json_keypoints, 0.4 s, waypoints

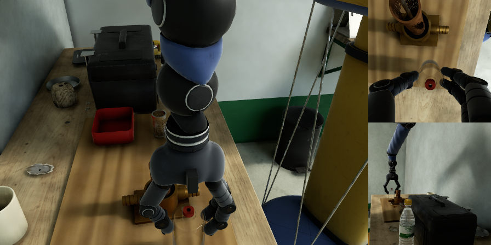R 731 191 95, 0 0 -100, -94 33 0, 50, tips 0 -37 176, 15 36 178, -15 36 178. Camera 892 490 531, -38 -74 -56, -88 47 -1
{"arm": {"points": [731.7, 190.9, 215.2, 764.4, 179.4, 95.1, 698.5, 202.3, 95.2], "thumb": [0.0, -36.6, 176.4], "index": [15.2, 35.8, 178.0], "middle": [-15.2, 35.5, 178.0]}}

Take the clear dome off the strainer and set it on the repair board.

{"arm": {"points": [733.3, 190.7, 202.8, 758.1, 182.1, 82.5, 706.0, 200.2, 83.1], "thumb": [0.0, -21.1, 172.7], "index": [15.2, 23.3, 175.2], "middle": [-15.2, 23.1, 175.3]}}
